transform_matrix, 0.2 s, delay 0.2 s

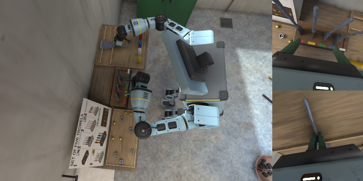R 651 -378 23, 25 1 -97, -2 100 0, 8. L 509 47 188, 50 0 -87, 0 -100 1, 110. Base. Camera 425 428 1282, 1 -31 -95, -99 -11 2
right matrix: -0.967 -0.019 0.253 0.651 -0.019 1.000 0.005 -0.378 -0.253 0.000 -0.967 0.023; gripper: 0.008
left matrix: 0.868 0.003 0.496 0.509 0.005 -1.000 -0.003 0.047 0.496 0.006 -0.868 0.188; gripper: 0.110
base: 0.000 0.000 0.000

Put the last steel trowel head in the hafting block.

right matrix: -0.969 -0.015 0.247 0.651 -0.012 1.000 0.011 -0.375 -0.247 0.008 -0.969 0.044; gripper: 0.000
left matrix: 0.868 0.003 0.496 0.510 0.005 -1.000 -0.003 0.032 0.496 0.006 -0.868 0.188
